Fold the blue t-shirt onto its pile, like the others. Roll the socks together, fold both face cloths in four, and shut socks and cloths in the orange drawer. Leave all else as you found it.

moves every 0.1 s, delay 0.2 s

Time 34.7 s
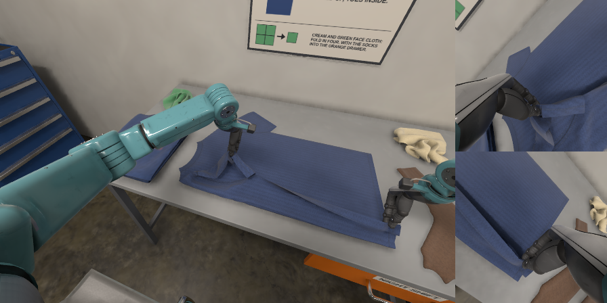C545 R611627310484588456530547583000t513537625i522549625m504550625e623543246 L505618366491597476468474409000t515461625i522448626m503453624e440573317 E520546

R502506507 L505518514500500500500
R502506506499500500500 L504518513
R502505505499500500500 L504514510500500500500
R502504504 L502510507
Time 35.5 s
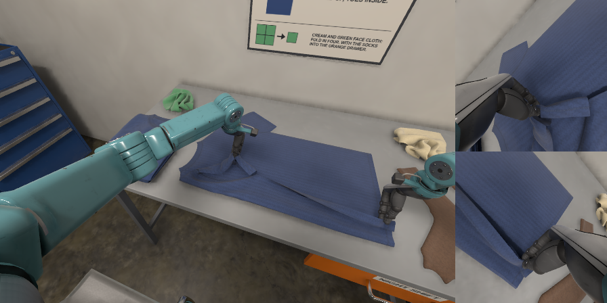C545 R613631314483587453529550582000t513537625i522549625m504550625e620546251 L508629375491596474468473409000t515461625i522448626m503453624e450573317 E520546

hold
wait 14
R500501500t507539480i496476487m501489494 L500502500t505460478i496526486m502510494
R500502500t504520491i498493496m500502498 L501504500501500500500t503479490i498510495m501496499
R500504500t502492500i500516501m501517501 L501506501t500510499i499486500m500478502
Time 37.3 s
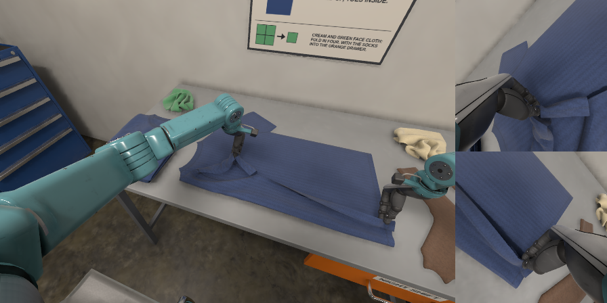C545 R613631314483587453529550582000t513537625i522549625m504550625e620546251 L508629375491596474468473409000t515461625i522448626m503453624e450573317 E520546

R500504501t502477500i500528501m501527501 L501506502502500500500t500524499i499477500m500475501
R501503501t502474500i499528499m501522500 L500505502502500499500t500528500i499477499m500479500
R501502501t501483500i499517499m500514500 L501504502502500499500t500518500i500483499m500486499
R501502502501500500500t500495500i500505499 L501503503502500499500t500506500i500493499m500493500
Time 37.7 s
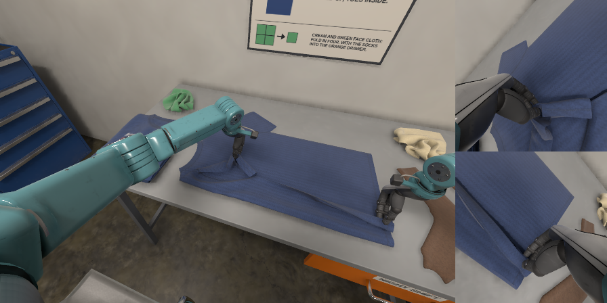C545 R613633314484587453529550582030t515525625i522569626m504570626e619547251 L508632375491597476468475409028t515474624i521432626m504431626e450574316 E520546

R500501503502500500500m500502500 L502502503503500499500i500498500
R501501503502500499500 L501501504503500499500
R501501504502500499500 L501501505503500499500
R502501505503500499500 L502501506503500499500
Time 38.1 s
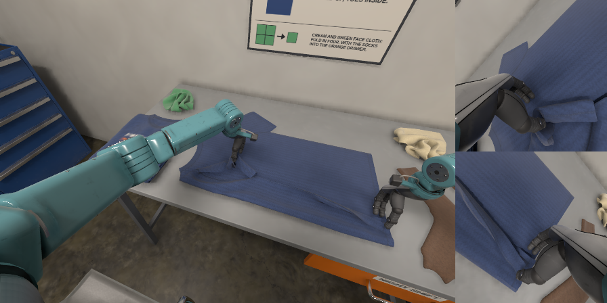C545 R613633315484588455529548583049t515515625i521579625m504579625e619548251 L509633377493598480467478408049t515485624i521421625m504421625e450575316 E520546

R502500506503500499500 L502501506503500499500
R503500506502500499500 L502500506503500499500
R502500507502500499500 L502500507503500499500
R502500506502500499500 L502500506502500499500
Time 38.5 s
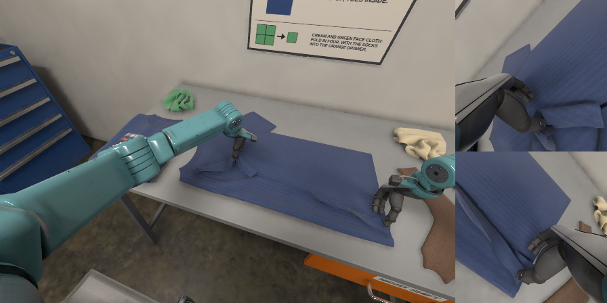C545 R614634317485589458530545584049t515515625i521579625m504578625e619548252 L510633379494599484467483407049t515485624i521421625m504421625e450575316 E520546

R502500504 L502500504502500499500
R501500502501500500500 L501500502
hold
hold
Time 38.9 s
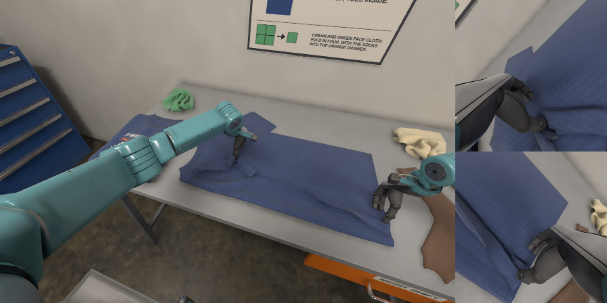C545 R615634319486590460530543585049t515515625i521579625m504578625e618548252 L511633382495599487467486407049t515485624i521421625m504421625e451575316 E520546

hold
R496492498t500501500i500499500m500499500 L499492498499500500500t500499500i500501500m500501500
R491483496t500510499i500494500m500497500 L498485495499500501500t500490499i500506500m500503500
R485479493t500503500i500498500m500498500e506482494 L496480490498500501500t500497500i500502500m500502500
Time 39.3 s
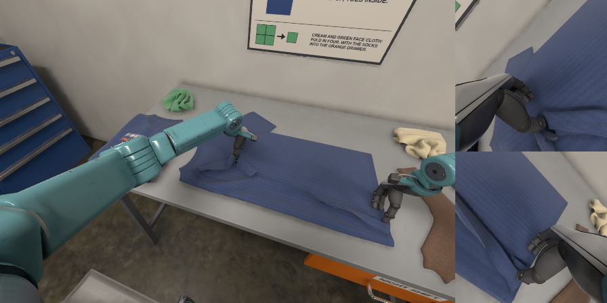C545 R615634319486591460530542585049t515515625i521579625m504578625e618548252 L511633382495599487467486407049t515485624i521421625m504421625e451575316 E520546

R479480492t500506499i500496500m500498500 L495481485497500501500t500494500i500504500m500502500
R471488492t501516496i499489498m500493498 L493488480497500501500t501484497i500511498m500507499
R463496492t500502500i500498500m500499500 L491497475496500501500t500498500i500502500m500501500
R456500493t500494501i500503500 L489501471496500501500t500505500i500497500m500500501
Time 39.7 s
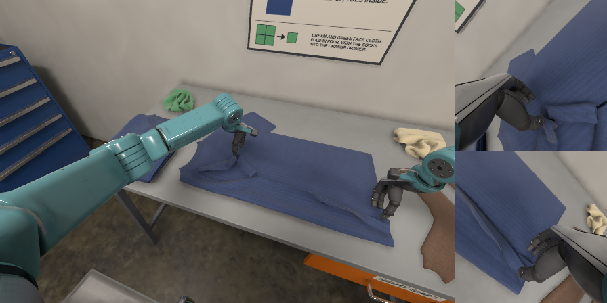C545 R606625316486591461530542586033t515525623i521572625m504574625e621541250 L508625375494598484467483407033t515475624i521429625m504425625e445574317 E520546

R452501494i500506501m500502501 L488501468496500502500i500494501m500498501
R456502495 L488502468496500502500t500506501
R465503496 L490503471496500501500
R479507498 L492508476497500501500e485504495
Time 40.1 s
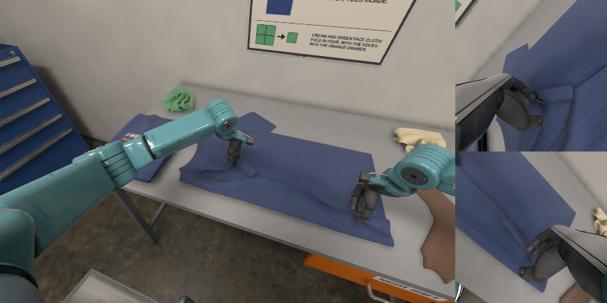C545 R587626314486591460530542585040t515520624i521574625m504574625e618540253 L504625362492597479467477408039t515480624i521426625m504425626e436578314 E520546

R489512498 L493513480498500501500
R495515499 L495517485
R498516500 L497518490
R503511500 L499513496
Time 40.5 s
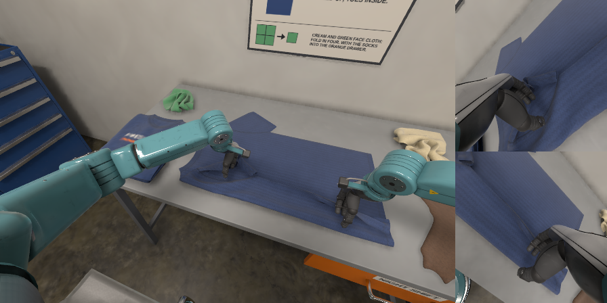C545 R581629313486591460530542585040t515519624i521574625m504574625e617542256 L501629354491597476468475409041t515481625i521426625m504425626e431580312 E520546

R508504500 L501505503
R515500499 L503501508
R520500499 L505500512501500499500
R524500500 L506500515
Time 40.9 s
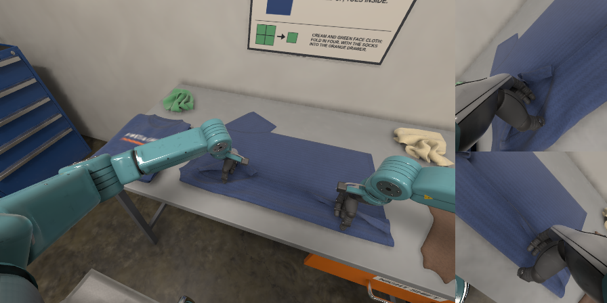C545 R584633313486591460530542585040t515519624i521574625m504574625e617544255 L501634354491597476468474409041t515481625i521426625m504425626e431582311 E520546

R526501500e506497492 L506500517
R526501500 L506501517501500500500
R524500500 L505501516
R523499500 L505500515502500499500
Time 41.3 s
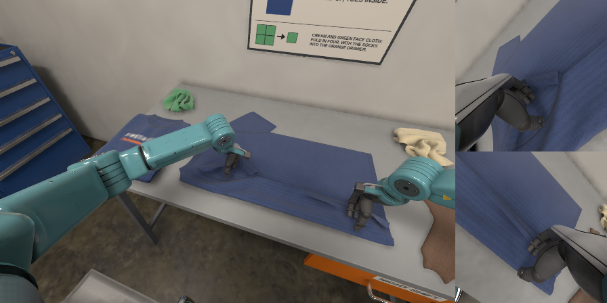C545 R594633312486591460530542585040t515519624i521574625m504574625e619543252 L503634360492597477468475409041t515481625i521426625m504425626e436581312 E520546

R523499499 L505500515502500499500
R522500499 L506501515503500499500
R522500500 L506501516
R519500502 L506501516503500499500
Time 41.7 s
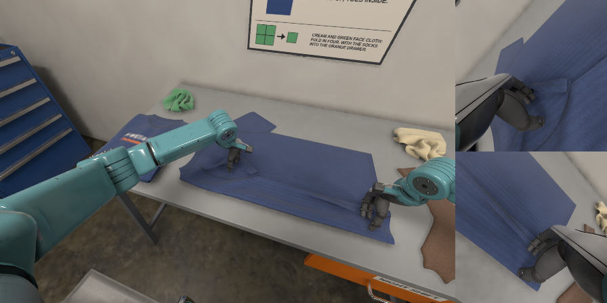C545 R604633312486591460530542585040t515519624i521574625m504574625e621544249 L505634367493598479467478408041t515481625i521426625m504426626e440579313 E520546

R517500503 L506500516503500499500
R516501507 L505500517503500499500
R516501511501500499500 L506501519503500499500
R514501515 L506502519503500499500
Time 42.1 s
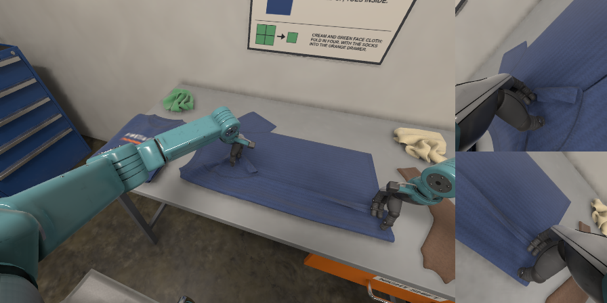C545 R611633313486591460530542585040t515519624i521574625m504574625e622545248 L508634373494598482467481407041t515481625i521426625m504426626e444578314 E520546

R513501517501500499500 L506500518504500499500
R512500518503500499500 L504499515505500498500
R510496519505500498500 L503496512505500498500
R506487520509500497500 L503486508506500498500
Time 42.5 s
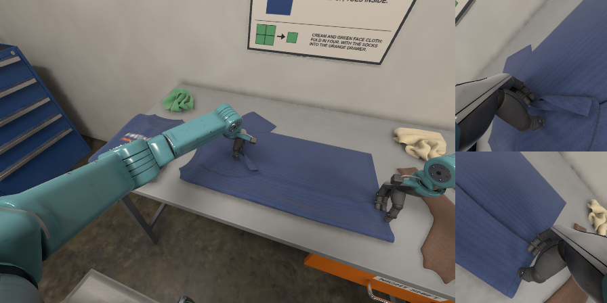C545 R617633320487591461531541586040t515519624i521574625m504574625e619547251 L510634381495599487467486407040t515481625i521426625m504426626e450576315 E520546

R504478521513500495500 L502474506508500497500
R504471520514500495500 L501467505508500497500
R504468521513500496500 L502466506507500498500e489490506
R505466522511500496500 L504464508505500498500
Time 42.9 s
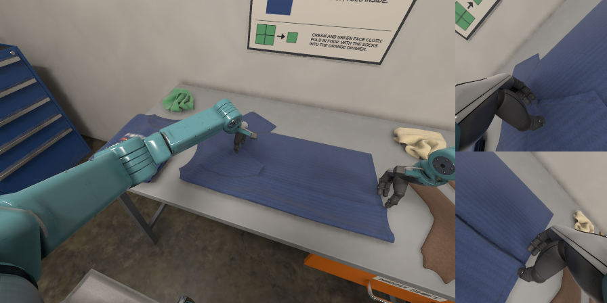C545 R620625330492597477532524591040t515519624i521574625m504574625e619544252 L511625385499600498466498406041t515481625i521426625m504426626e447575316 E520546

R505464522510500496500e500483501 L504463509504500498500
R505461521509500497500 L504461510504500499500
R505460520509500497500 L504460510503500499500
R505467516507500498500 L505468508502500499500
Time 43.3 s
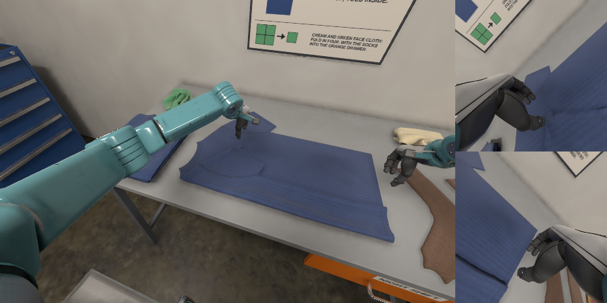C545 R622612339497600491533510594040t515519624i521574625m504574625e620539251 L513611389502600505466505406041t515481625i521426625m504426626e446571318 E520546

R504476512505500498500 L504477507502500499500
R502487506 L502488504
hold
R500500500
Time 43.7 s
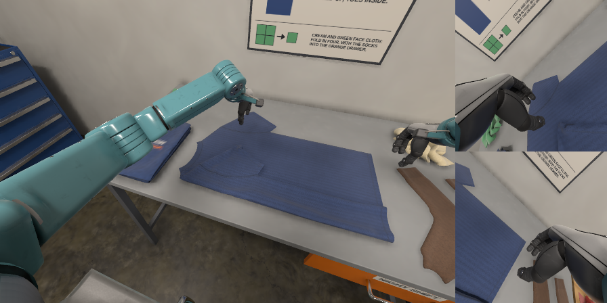C545 R624599345500600500534500594040t515519624i521574625m504574625e620534251 L514599392503600508466509406041t515481625i521426625m504426626e448564321 E520546

hold
B501499500
B509498500
L500500500 B522496500
B537493501
B548491501
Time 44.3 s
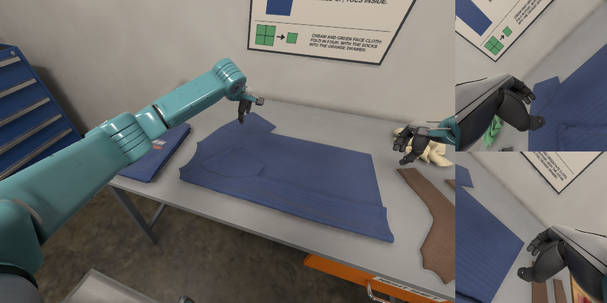C545 R624598346500600500534500594040t515519624i521574625m504574625e621534254 L515598393503600509466509406041t515481625i521426625m504426626e449565324 E520546

B554490501
B553490501
B546492501
B534494501
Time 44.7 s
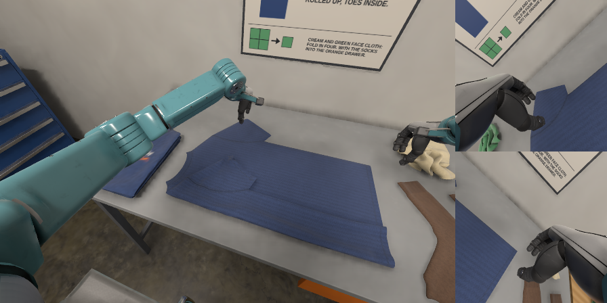C545 R624599345500600500534500594040t515519624i521574625m504574625e621534254 L514599392503600508467509406041t515481625i521426625m504426626e449564323 E520546

B519496501
hold
hold
hold
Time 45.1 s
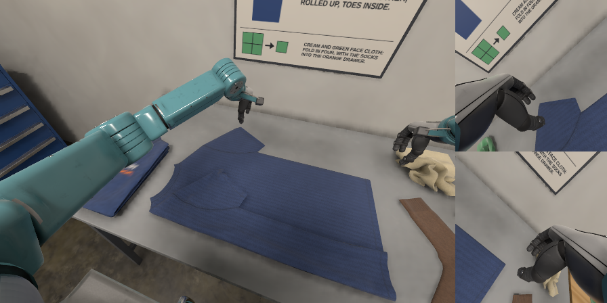C546 R624599345500600500534500594040t515519624i521574625m504574625e619534251 L514599392503600508467508406041t515481625i521426625m504426626e447564320 E520546

hold
hold
hold
hold
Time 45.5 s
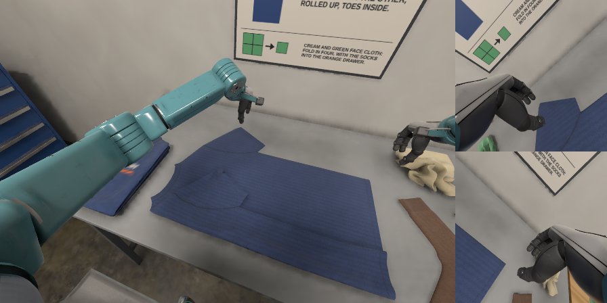C546 R624599345500600500534500594040t515519624i521574625m504574625e619534251 L514599392503600508466509406041t515481625i521426625m504426626e448564321 E520546

R500502500 L500502500
R500508501e502512500 L500508501e503513499
R500516501e505524499 L500516500e505527499
R500523500e506531499 L501524500e505535499
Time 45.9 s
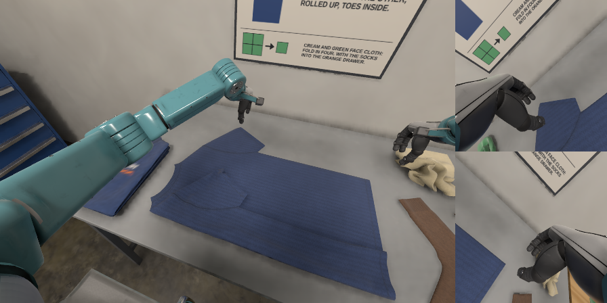C545 R624599345500600500534500594040t515519624i521574625m504574625e620534252 L514599392503600508467509406041t515481625i521426625m504426626e448565321 E520546

R500527500e506532500 L501527501e505535499
R501524500e505529500 L500525500e504532500
R500521500499500500500e505526501 L500521499e503529501
R500519500e505524501 L500520500499500500500e502527502
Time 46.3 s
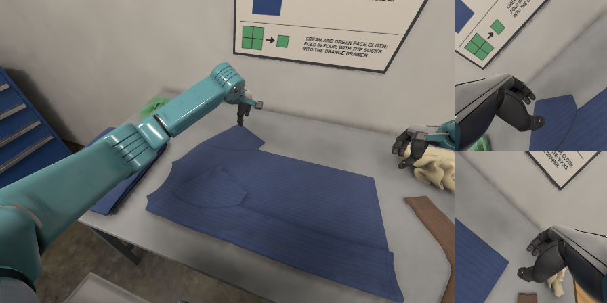C545 R623602343500600500534500594040t515519624i521574625m504574625e621541248 L513601390503600508467509406041t515481625i521426625m504426626e449573317 E520546

R500521500e506525500 L500520500e502528503
R500521500e506526499 L500520500e502530503
R500522500e507528499 L500521500e503531502
R500520500e506528499 L500521500e503531502
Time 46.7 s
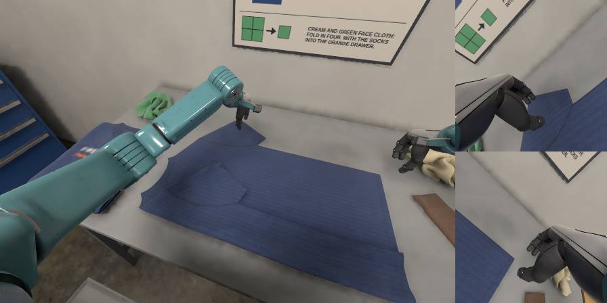C545 R622601340500600499534501594040t515519624i521574625m504574625e622541246 L512601387503600507467508406041t515481625i521426625m504426626e448574315 E520546

R499519500e507528499 L500519500e503531502
R500514500501500500500e507527498 L500514500501500500500e504530503
Re505520497 L500507500e505521501
L500500499e505509499
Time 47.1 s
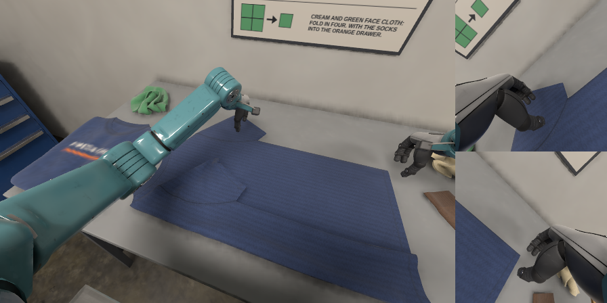C545 R620600336500600499534501594040t515519624i521574625m504574625e623543242 L511600383503600507466508406041t515481625i521426625m504426626e448578312 E520546

L500498499
R499501499
hold
hold
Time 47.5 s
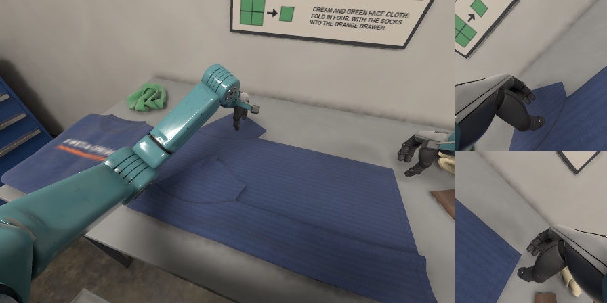C545 R620598334500600500534500594040t515519624i521574625m504574625e624544240 L510598381503600508467509406041t515481625i521426625m504426626e449579311 E520546

R500504500e500508500 L500504500e503506499
R500511501e501520501 L500511500e508517497
R501518501e502529501 L500518501e512527496
R501517500e503529500 L500517501e513528496
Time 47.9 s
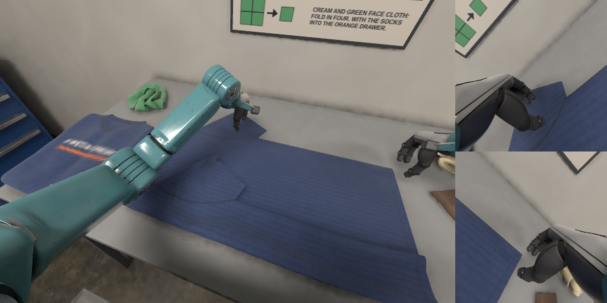C545 R620598334500600500534500594040t515519624i521574625m504574625e624545240 L510598381503600508467509406041t515481625i521426625m504426626e450580311 E520546

R500509499e502522499 L500509499e512521496
R499501499e501511499 L500501499e509510497
Le505502498
L500500500
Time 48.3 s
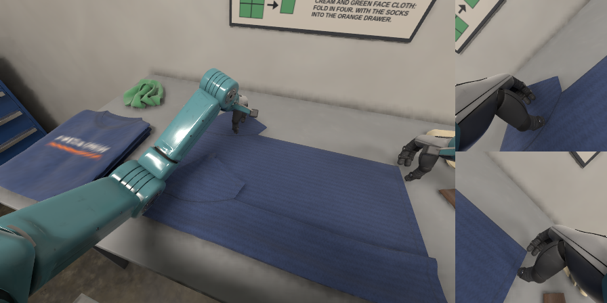C546 R619598331500600500534500594040t515519624i521574625m504574625e624551236 L509598378504600508467509406041t515481625i521426625m504426626e454585305 E520546

hold
hold
R498500502t500502500 L502500508t500498500m500501500e500492507
R497500503t500508499i500496499m500498499 L505499517498500501500t500492499i500504499m500503499e500481514
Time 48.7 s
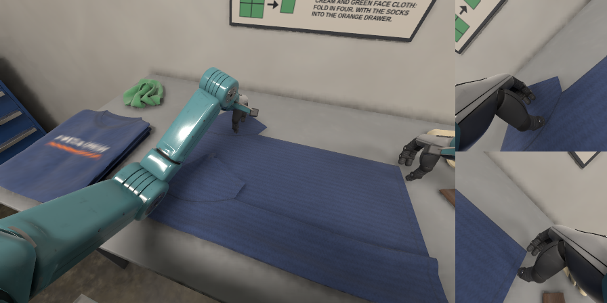C545 R619598331500600500534500594040t515519624i521574625m504574625e624551237 L509598378503600508467509406041t515481625i521426625m504426626e455585305 E520546

R495500504t500503500i500498500m500498500 L506499525497500501500t500497500i500502500m500503500e503471519
R495501504t500505499i500497500m500498500 L507499529497501501500t500495499i500503499m500502499e509468518
R494500504t501512497i500492499m500496499 L507498528497501501500t501490498i500507499m500504499e515468514
R495501504t500501500i500499500m500499500 L507499524497500501500t500501500i500500501m500501500
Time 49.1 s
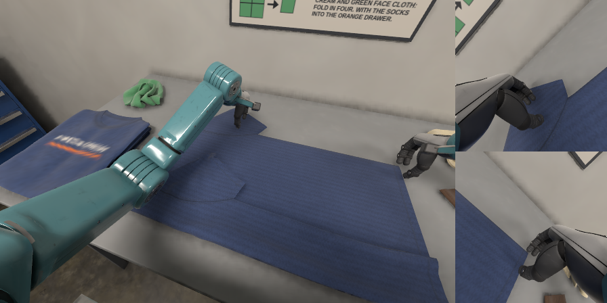C545 R617598333500600500534500594034t515524624i521572625m504573625e623551238 L511598386502600505466505406033t515477624i521428625m504428625e456574312 E520546

R495501504t499495501 L506500519498500501500i500498501m500499501
R496502504t499492502 L505502515499500501500
R496505503 L504506511m500499500
R497507502 L503509508500500500500
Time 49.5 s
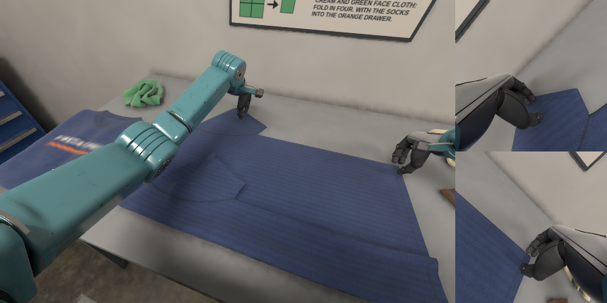C545 R615598334500600500534500594031t515525624i521570625m504571625e622551240 L514598395500600500466500406032t515476624i521429625m504429625e464562315 E520546

R498508501 L502510504
R499508501 L501509501
R500507500 L500507500
R500505500 L500505500
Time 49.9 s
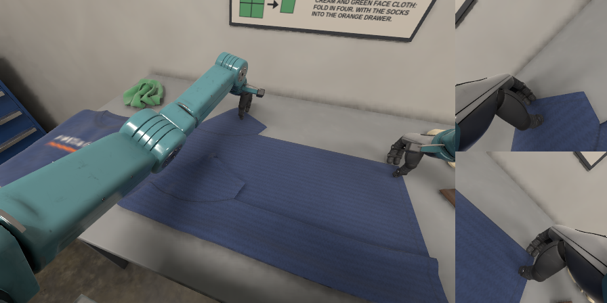C545 R614601335500600500534500594033t515523624i521571625m504571625e622552241 L515601398500600500466500406033t515477624i521429625m504429625e466560315 E520546

L500503500
hold
Lt500501500
Rt501499500
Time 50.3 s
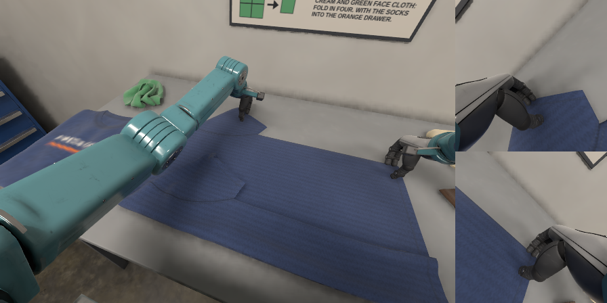C545 R614602335500600500534500594033t515523624i521571625m504571625e621553241 L515602398500600501466501406034t515477624i521429625m504429625e467560315 E520546

Rt501504500i500498500m500498500 Lt500498500i500502500m500502500
Rt500506500i500496500m500496500 Lt500496500i500505500m500504500
Rm500496500 Lm500504500
Rt500505500i500496500m500496500 Lt500496500i500505500m500504500
Rt500505500i500496500m500496500 Lt500496500i500505500m500504500
Rt501505500i500496500m500496500 Lt500496500i500505500m500504500
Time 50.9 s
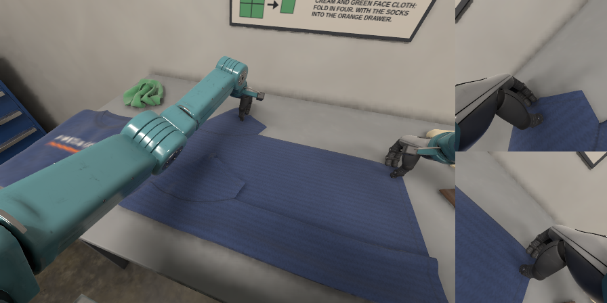C545 R614602335500600500534500594025t515527625i521567625m504567625e621553241 L515602398500600501466501406026t515474624i521433625m504433625e467560315 E520546

Rt501506499i500496500m500496500 Lt500496500i500505500m500504500
Rt500506499i500496500m500496500 Lt500496500i500505500m500504500
Ri500496500m500496500 Lt500496500i500505500m500504500
R501503500t500504500i500496500m500495500 Lt500495500i500505500m500505500
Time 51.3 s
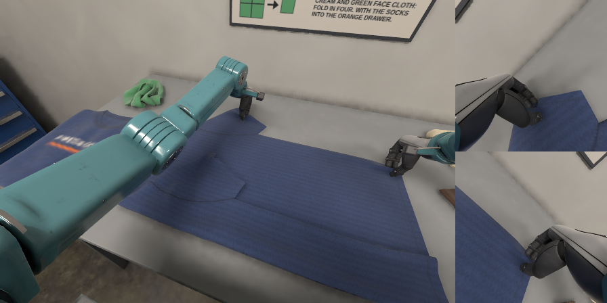C545 R614602335500600500534500594016t515531624i521562625m504562625e621553241 L515602398500600501466501406017t515471624i521439626m504438625e467560315 E520546

Rt500504500i500495500m500495500 Lt500495500i500506500m500505500
Rt500505500i500495500m500495500 Lt500495500i500506500m500505500
Rt500505500i500495500m500495500 Lt500494500i500506500m500505500
Rt500506500i500495500m500495500 Lt500494500i500506499m500505500
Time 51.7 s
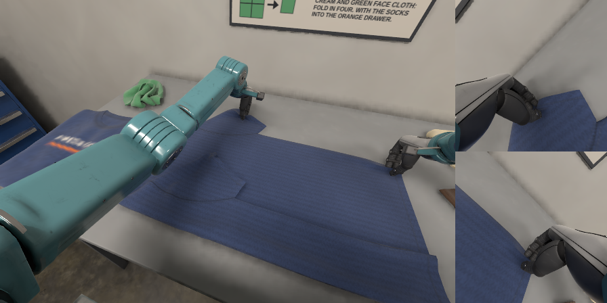C545 R614602335500600500534500594009t515534625i521557625m504557625e622553241 L515602398500600501466501406008t515467625i521445626m504443625e467560315 E520546

Rt500506500i500494500m500495500 Lt500493499i500506498m500505500
Rt500504499i500494499m500495499 Lt500493499m500505500
Rt500502499i500494498m500494499 Lt500496499i500504499m500505500
Rt501513496i500493497m500496498 Lt502482494i499510496m500504497
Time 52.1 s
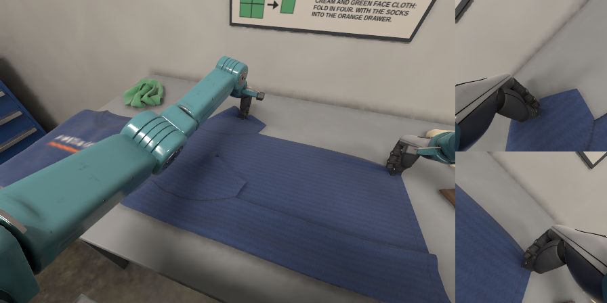C545 R614602335500600500534500594001t515536626i521552626m504552626e622553241 L515602398500600501466501406000t515463625i521450625m504450626e467560315 E520546

Rt503528489i498485493m501492495 Lt504468486i498520491m501509495
Rt505541480i497477488m501488492 Lt506457476i496527485m501512492
Rt506544477i494475487m501486492
Ri493478488
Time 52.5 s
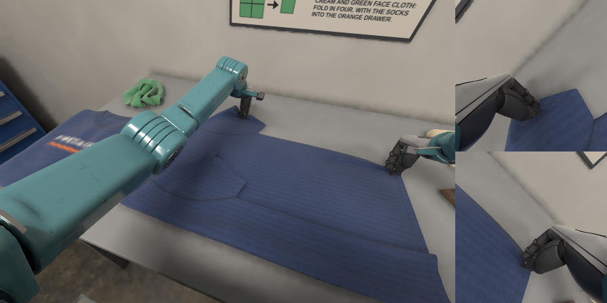C545 R614602335500600500534500594000t515536625i525548625m505552626e622553241 L515602398500600501466501406000t515462625i521451625m505451625e467560315 E520546

Ri495475486
Ri496474485m501485491 Lt507459477m501513492
Rt507543476
hold
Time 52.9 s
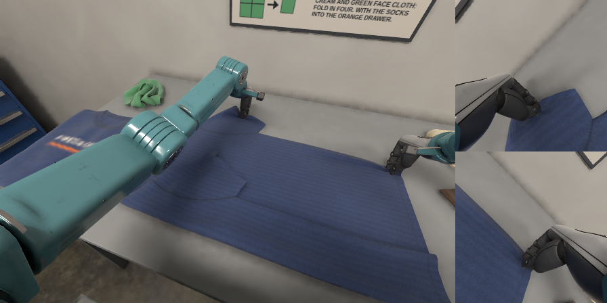C545 R614602335500600500534500594000t514537625i521550625m504552626e622553241 L515602398500600500466500406000t514460624i522453625m504450625e467560315 E520546

Rm503485492 Lm502514493
Lt508460478
hold
Rt507544476
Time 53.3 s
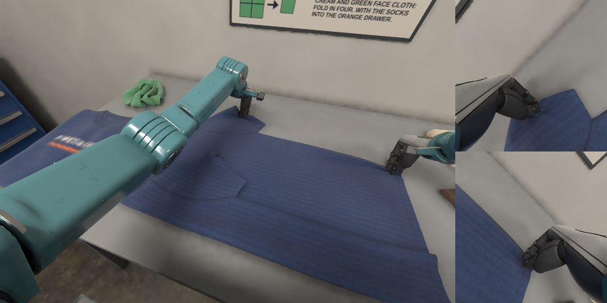C545 R614602335500600500534500594000t513537625i521550625m502552626e622553241 L515602398500600500466500406000t513458624i522453625m504450625e467560315 E520546

Lm500515491
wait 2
R501502499501501500500 L500498499500500500500
R501500499 L499492498501500500500
R500496498502500499500 L499485497503500499500
R499493497503500499500 L498480495504500498500
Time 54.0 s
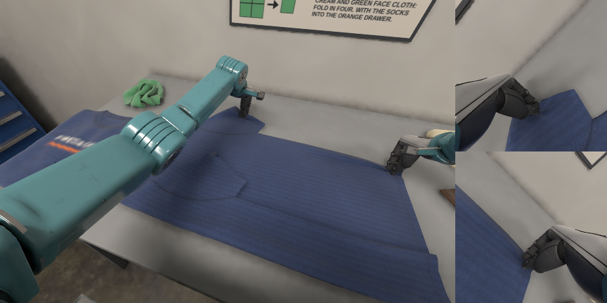C545 R614602335500600501534499594000t513537625i521550625m502551626e622553240 L515601398500600501466501406000t513457624i522453625m505449626e466561315 E520546

R499492497503500499500 L497479493503500499500m501516491
R499492497503500499500 L497479492503500499500
R499493497503500499500 L497480492503500499500
R499493497502500499500 L496482491503500499500i496525485
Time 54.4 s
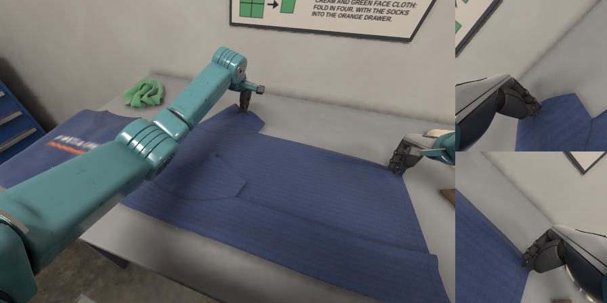C545 R613599334502600505534494594000t513537625i521550625m502552626e623552238 L514592395502600507466507406000t512456624i521453624m503449626e461565315 E520546

R499493497502500499500 L496482490503500499500t509463479
R499493496503500499500i496473485 L496483490503500499500t508467480i497519488
R498494496503500499500 L496483488503500498500e487503502
R499494496503500499500 L495483487503500499500
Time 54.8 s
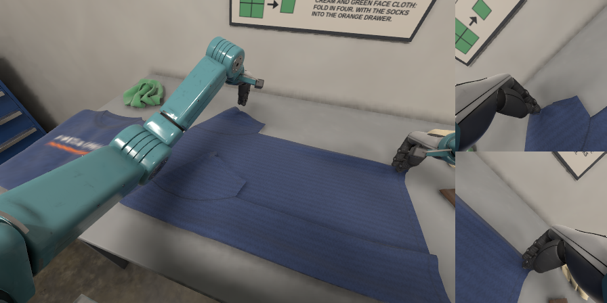C545 R613596333503600509534490594000t513537625i521550625m502552626e624551235 L512584391504599512466512407000t512451622i520459622m503450626e457569315 E520546

R498495495 L494485486503500499500t503506502i501493503m501500499
R498495495502500500500 L495485485502500499500i501490503
R499495495503500499500 L495485483502500499500
R499495495503500499500 L494486483503500499500t504496499i499500499m501505497
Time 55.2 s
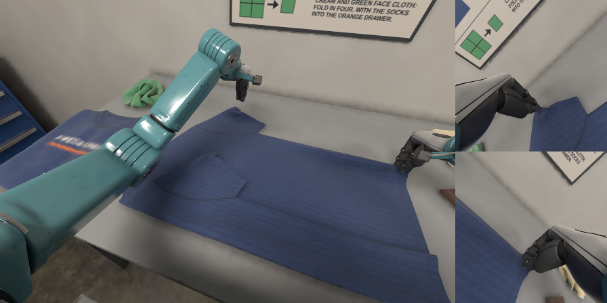C545 R612593331504599512534487593000t513537625i522550625m502552626e625551233 L511578386505599516466517407000t511452622i521456623m503448627e453570315 E520546

R498497496502500499500 L495489486t504494498i500501499
R499498497 L496493491501500500500t503497499i501499501m501504498
L498497495t503500500i502496502m500503499
Lt502503501i502494502m500502499
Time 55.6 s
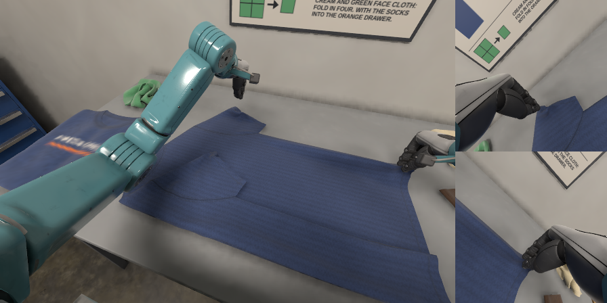C545 R612592330506599516534483593000t513537625i522550625m502552626e626551230 L509572380507598520467521408000t511452622i521456623m503447626e449573314 E520546

Lt501505501i502494502m500502499
hold
Li502494502
Lt501503501i502495502
R499500500
Lt500503501i502495502
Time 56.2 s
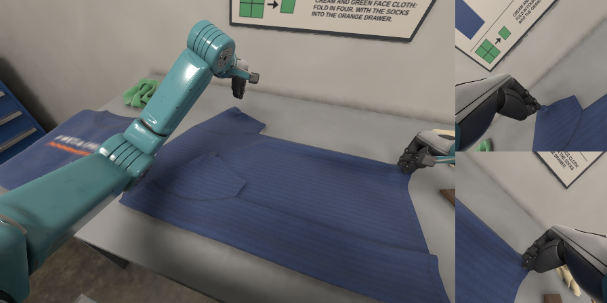C545 R612591329506599516534483593000t513537625i522550625m502552626e626551230 L508572379506598520467521408000t511453622i522455624m503447627e449573314 E520546

Lt500503500
Li502496501
Lt499502500
Lt499501500i501499500
